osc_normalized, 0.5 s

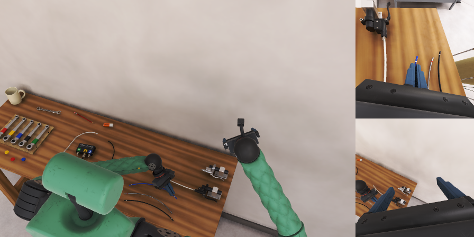R 614 -354 1418, 74 23 -63, 52 -79 33, 110. L 523 -89 908, -21 -56 -80, -94 35 0, 3. Camera -238 -424 2480, 60 24 -76, 37 -93 0

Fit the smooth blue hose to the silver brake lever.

[0.000, 0.001, 0.000, 0.000, 0.000, 0.000, -1.00, 0.376, -0.075, 0.519, 0.004, -0.003, 0.173, 1.00]
